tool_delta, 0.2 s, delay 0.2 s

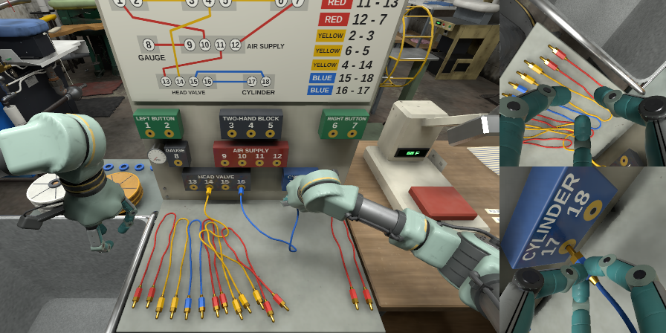R 134 538 502, -5 74 67, 7 67 -74, 2, tips 0 -3 142, 11 4 145, -12 5 145. L -287 431 293, -13 99 4, -93 -14 34, 27, tips 0 21 147, 19 -11 147, -19 -11 146. Base. Head 0 40. Camera 1531, 0 65 76, 100 0 0

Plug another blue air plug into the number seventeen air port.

R502487509500500500498t500507496i483492489m516493491 L500500500500500500501t500501500i500499500m500500500 B500500500
